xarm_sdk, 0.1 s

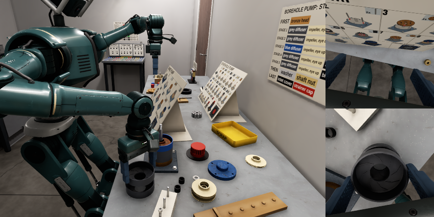R 372 -370 68, -1 0 -100, -73 -69 1, 87. L 404 101 280, 0 0 -100, 0 -100 0, 110. Base. Camera 433 -846 457, 1 93 -37, 100 0 1
right.set_servo_cartesian([372.3, -369.7, 68.3, 179.7, 0.2, -46.7])
right.set_gripper_position(672)
left.set_servo_cartesian([404.4, 101.3, 280.3, 180.0, -0.1, 0.1])
left.set_gripper_position(850)
base.move(0.0, 0.0, 0.0)

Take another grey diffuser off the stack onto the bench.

right.set_servo_cartesian([372.4, -369.7, 62.3, 179.6, 0.3, -46.8])
right.set_gripper_position(642)
left.set_servo_cartesian([404.4, 101.3, 280.4, 180.0, -0.1, 0.1])
base.move(0.0, -0.1, 0.0)
